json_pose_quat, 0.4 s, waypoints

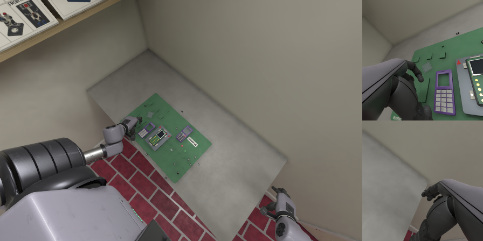R 428 -319 131, 0 0 -100, 100 0 0, 96, tips 15 -12 123, 26 105 124, 5 106 125, -16 106 122, -40 102 103. L 218 431 70, 2 -4 -100, -86 -52 0, 33, tips 15 -14 110, 24 -79 112, 5 -44 74, -11 -40 66, -27 -38 59. Base. Head 45 68. Camera 201 40 889, 27 27 -92, 70 -71 0
{"right": {"position": [0.428, -0.319, 0.131], "rotation": [0.001, -0.707, -0.707, 0.002], "gripper": 0.096, "thumb": [0.015, -0.012, 0.123], "index": [0.026, 0.105, 0.124], "middle": [0.005, 0.106, 0.125], "ring": [-0.016, 0.106, 0.122], "little": [-0.040, 0.102, 0.103]}, "left": {"position": [0.218, 0.431, 0.070], "rotation": [0.013, 0.871, -0.491, 0.020], "gripper": 0.033, "thumb": [0.015, -0.014, 0.110], "index": [0.024, -0.079, 0.112], "middle": [0.005, -0.044, 0.074], "ring": [-0.011, -0.040, 0.066], "little": [-0.027, -0.038, 0.059]}, "base": [0.000, 0.000, 0.000], "head": [0.777, 1.181]}

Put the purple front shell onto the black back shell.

{"right": {"rotation": [0.003, -0.705, -0.709, -0.004]}, "left": {"position": [0.231, 0.422, 0.069], "rotation": [0.019, 0.708, -0.706, 0.018], "gripper": 0.032, "index": [0.024, -0.079, 0.111], "little": [-0.027, -0.037, 0.059]}}
